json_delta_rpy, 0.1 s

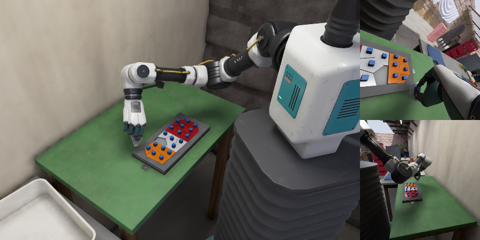R 408 -329 935, 18 2 -98, -2 100 2, 1, tips 15 35 124, 16 58 125, 6 44 65, -10 42 58, -22 41 52. Base. Camera 524 523 1726, -24 -73 -64, -96 28 3

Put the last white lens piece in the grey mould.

{"arm": {"position": {"x": -12.1, "y": -0.9, "z": 0.6}, "rotation": {"roll": 0.0, "pitch": 0.0, "yaw": 4.6}, "grip": 0.00}}
